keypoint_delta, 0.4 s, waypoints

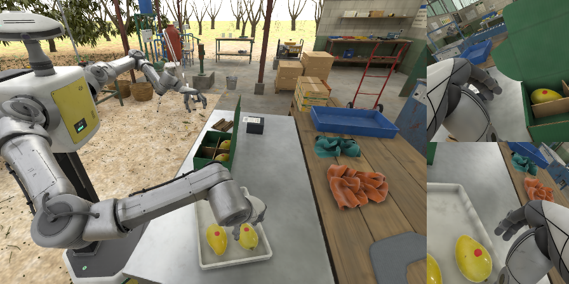R 96 546 368, 0 100 1, 71 -1 71, 81, tips 11 2 134, 25 99 135, 7 100 135, -11 43 71. L -102 461 1069, 27 93 -24, -96 26 -8, 75, tips 11 -6 134, 26 -97 136, 7 -96 135, -11 -44 71. Base. Camera 679, 0 55 84, 100 1 0

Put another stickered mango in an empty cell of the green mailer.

R507503507501500492502501503t500500500i500500500r500500500 L500497505499501497507498505t500500500i500500500m500500500r500500499 B500500500
